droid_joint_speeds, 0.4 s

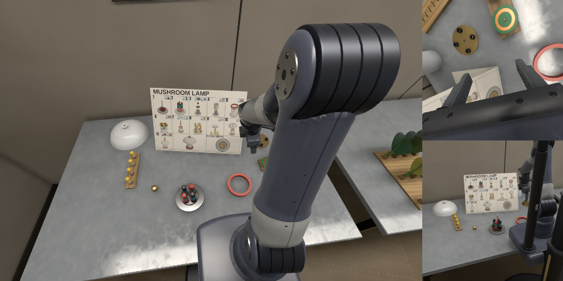R joints 4 25 111 -23 34 -69, 438 -77 155, 19 -23 -95, -97 10 -22, 80. Torso joints 512. Base. Head -7 53. Camera 15 145 749, 60 -7 -80, -12 -99 0

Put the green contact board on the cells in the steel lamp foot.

[0.70, 0.47, -0.20, 0.77, 0.01, -0.91, 0.27, 0.000, 0.000, 0.000, 0.000, 0.00, 0.00]
